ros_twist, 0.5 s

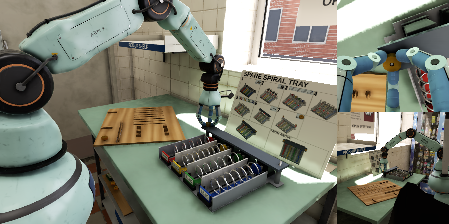R 618 68 88, 3 0 -100, -80 -61 -2, 20, tips 0 -18 146, 16 5 145, -17 11 146. Base. Camera 15 -530 451, 51 78 -35, 83 -55 0

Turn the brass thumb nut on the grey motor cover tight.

twist: {linear: {x: 0.000, y: 0.000, z: 0.000}, angular: {x: 0.00, y: 0.00, z: 0.00}}
gripper: {position: 0.033}
thumb: {thumb_x: -0.002, thumb_y: -0.047, thumb_z: 0.013}
index: {index_x: 0.060, index_y: -0.005, index_z: 0.019}
middle: {middle_x: -0.037, middle_y: 0.055, middle_z: 0.023}
cmd_vel: {linear: {x: 0.000, y: 0.000}, angular: {z: 0.000}}
